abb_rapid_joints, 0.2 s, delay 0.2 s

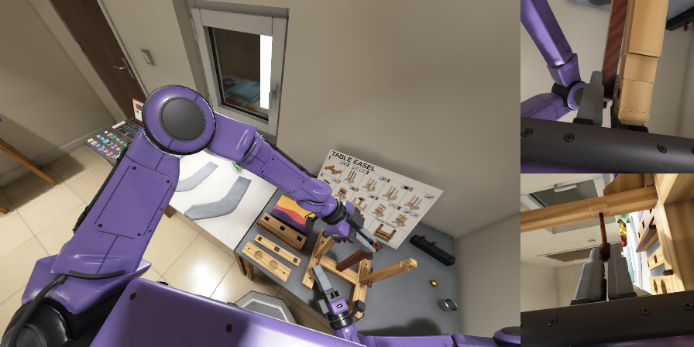R joints 44 56 48 115 118 -94 71, 300 -144 105, 86 51 0, 0 0 -100, 10. L joints 124 -7 49 100 65 -30 -121, 342 -226 312, -24 -83 -51, 96 -29 1, 15. Torso joints 816. Base. Camera 124 19 788, 63 15 -76, 23 -97 0
T_ROB_R: MoveAbsJ [44.3,56.3,47.9,114.6,117.7,-94.2,70.9], vmax, fine, tool0;
T_ROB_R: g_MoveTo 9.7;
T_ROB_L: MoveAbsJ [123.8,-6.6,48.5,100.1,65.3,-29.7,-120.8], vmax, fine, tool0;
T_ROB_L: g_MoveTo 15.0;
Set_torso [815.8];
Set_base [0.0,0.0,0.0];

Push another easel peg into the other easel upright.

T_ROB_R: MoveAbsJ [45.8,56.9,48.2,114.4,117.7,-92.6,71.5], vmax, fine, tool0;
T_ROB_R: g_MoveTo 0.0;
T_ROB_L: MoveAbsJ [124.1,-8.1,47.8,99.8,64.9,-29.9,-119.4], vmax, fine, tool0;
T_ROB_L: g_MoveTo 0.3;
Set_torso [815.0];
Set_base [0.2,0.0,0.0];
